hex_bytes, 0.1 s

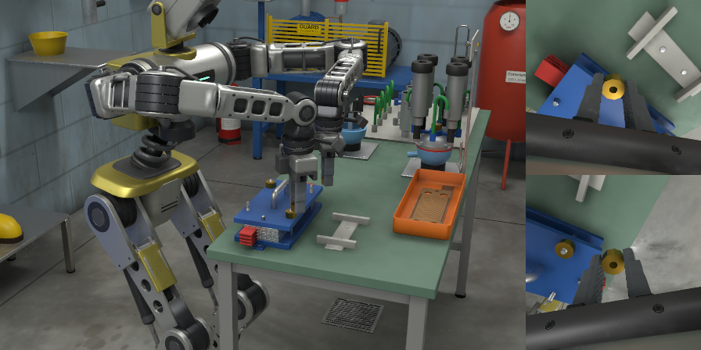R 70 605 1387, 0 100 0, 28 0 -96, 24. L 150 624 1584, 0 100 0, 12 0 -99, 24. Base. Camera 708, 0 36 93, 100 0 0

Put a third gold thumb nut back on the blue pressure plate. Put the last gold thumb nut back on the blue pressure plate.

7DF7737E27FE800561FF58007FE7C17FE7FE576FF8800800800
